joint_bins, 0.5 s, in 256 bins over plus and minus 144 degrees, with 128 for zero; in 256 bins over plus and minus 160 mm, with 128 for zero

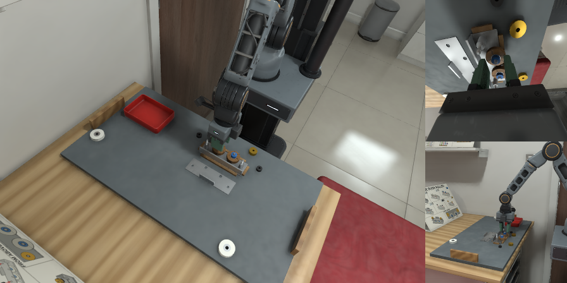R joints -8 26 118 0 36 -82, 454 58 71, 1 0 -100, -100 0 -1, 30. Torso joints 461. Camera 948 244 726, -57 -25 -78, -52 84 12

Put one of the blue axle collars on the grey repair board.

128 130 128 128 126 128 81 128
